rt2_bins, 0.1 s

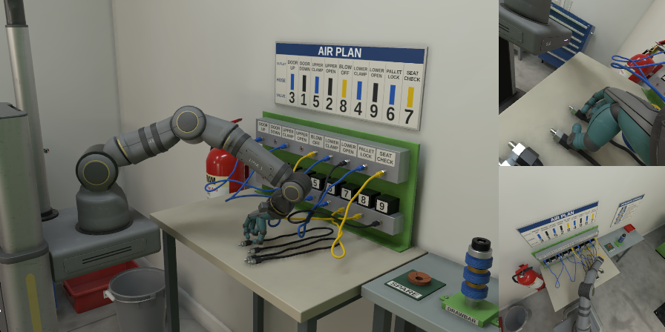R 365 -246 866, -30 4 -95, 12 99 0, 13, tips 14 22 91, 14 57 92, 5 37 62. Base. Camera -356 -1190 1426, 58 77 -28, 80 -60 0

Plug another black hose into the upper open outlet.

0 127 122 125 128 128 128 215 128 128 128 128 128 128 128 128 128 128 128 128
